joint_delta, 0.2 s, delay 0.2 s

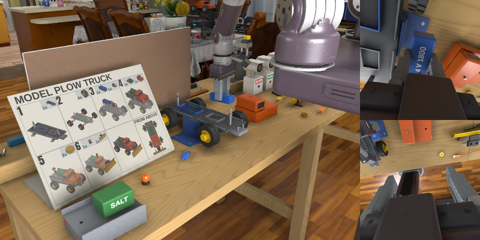R joints 8 8 4 120 1 48 -9, 374 -232 1188, 1 1 -100, 1 -100 -1, 94. L joints -30 53 29 63 2 35 34, 470 -53 918, -1 -2 -100, 9 -100 1, 34. Torso joints 839. Base. Camera -259 852 1329, 66 -63 -40, -69 -72 -2

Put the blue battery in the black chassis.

L611504474479497546348490 B500500500
